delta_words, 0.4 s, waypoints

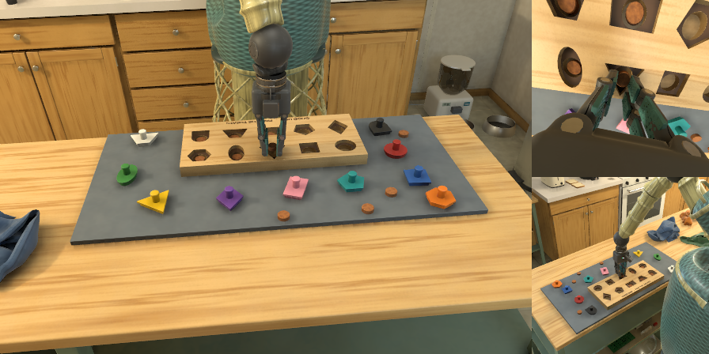R 0 576 895, 0 100 0, 100 0 -5, 20. Base. Camera 645, -1 60 80, 100 2 0

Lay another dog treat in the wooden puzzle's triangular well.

R down 7 tipaway 0 close 1 B500500500
